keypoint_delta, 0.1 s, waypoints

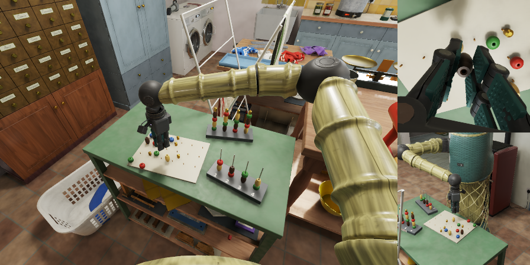R -151 560 545, 0 100 1, -59 -1 81, 17. Base. Head 0 43. Camera 681, 0 68 74, 100 0 0

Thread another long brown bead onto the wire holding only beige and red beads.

R527489495499499501506500495 B501500500
